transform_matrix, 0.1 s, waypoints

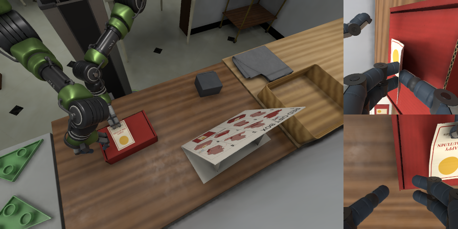R 499 -144 148, 0 0 -100, 0 100 0, 31, tips 0 -25 146, 12 24 146, -12 24 146. L 421 -52 116, 83 1 -56, -56 0 -83, 0, tips 0 5 145, 12 -8 146, -12 -7 147. Base. Camera 770 13 736, -40 25 -88, 48 88 3
right matrix: -1.000 -0.002 0.003 0.499 -0.002 1.000 0.004 -0.144 -0.003 0.004 -1.000 0.148; gripper: 0.031; thumb: 0.000 -0.025 0.146; index: 0.012 0.024 0.146; middle: -0.012 0.024 0.146
left matrix: 0.007 -0.563 0.826 0.421 -1.000 0.003 0.010 -0.052 -0.008 -0.826 -0.563 0.116; gripper: 0.000; thumb: 0.000 0.005 0.145; index: 0.012 -0.008 0.146; middle: -0.012 -0.007 0.147
base: 0.000 0.000 0.000

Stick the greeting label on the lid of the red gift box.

right matrix: -1.000 -0.008 -0.002 0.499 -0.008 1.000 -0.003 -0.100 0.002 -0.003 -1.000 0.149; gripper: 0.032; index: 0.012 0.024 0.147; middle: -0.012 0.024 0.147
left matrix: 0.007 -0.572 0.820 0.418 -1.000 0.002 0.010 -0.051 -0.008 -0.820 -0.572 0.112; thumb: 0.000 -0.009 0.138; index: 0.012 0.004 0.141; middle: -0.012 0.008 0.140
